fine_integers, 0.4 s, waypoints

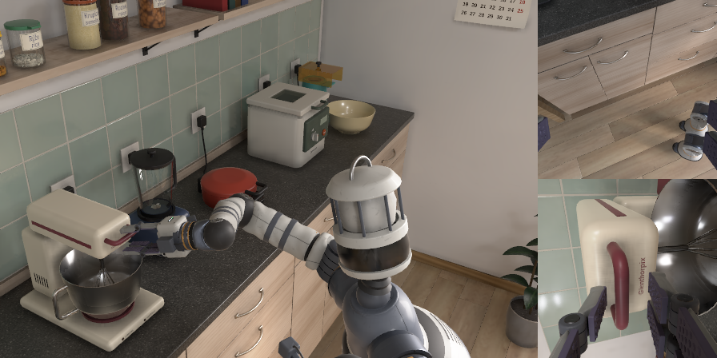R 532 -282 281, 80 -53 -28, -20 20 -96, 36. L 329 242 270, 26 -56 -78, -92 -39 -3, 120. Camera 516 863 1043, -23 -85 -48, -97 25 2
53223,-28187,28098,-9538,18914,-13802,3563,32912,24203,27028,22299,-14961,8000,11999

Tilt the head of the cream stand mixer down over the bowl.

48314,-28552,31535,-9478,18901,-13790,6965,32894,24223,27009,22298,-14957,7999,12000
